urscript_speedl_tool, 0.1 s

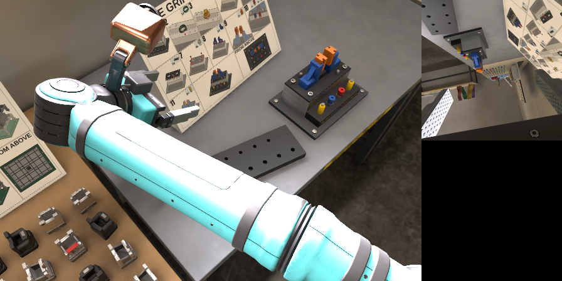R -73 564 471, 63 51 59, -68 0 73, 110. Camera 823, 0 84 54, 100 0 0

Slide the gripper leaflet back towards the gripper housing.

speedl(in_tool([0.000, 0.000, 0.000, 0.00, 0.00, 0.00]), a=5)
rq_move(0)
